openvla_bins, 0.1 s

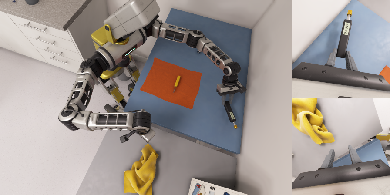R -21 174 736, -3 43 90, -74 -62 27, 44. L 460 27 885, 19 80 57, -98 20 4, 28. Base. Camera 1719, 3 -44 -90

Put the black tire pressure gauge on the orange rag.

128 128 128 128 128 128 101 115 116 133 128 129 136 43 128 128 128
